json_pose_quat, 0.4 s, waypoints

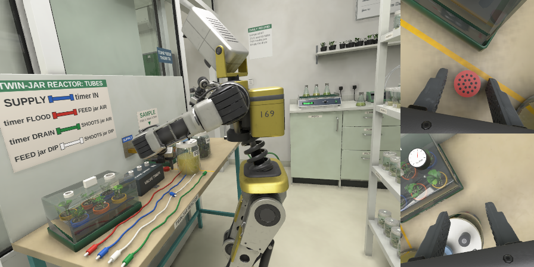R 308 -446 242, 38 -19 -91, -46 -89 0, 49. L 429 -179 18, 8 -44 -89, -98 -17 0, 53. Base. Camera -1 820 408, 22 -95 -21, -97 -20 -10
{"right": {"position": [0.308, -0.446, 0.242], "rotation": [0.050, 0.948, -0.233, 0.211], "gripper": 0.049}, "left": {"position": [0.429, -0.179, 0.018], "rotation": [0.148, 0.746, -0.625, 0.175], "gripper": 0.053}, "base": [0.000, 0.000, 0.000]}

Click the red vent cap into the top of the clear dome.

{"right": {"position": [0.307, -0.446, 0.242]}, "left": {"position": [0.430, -0.179, 0.018], "gripper": 0.013}}
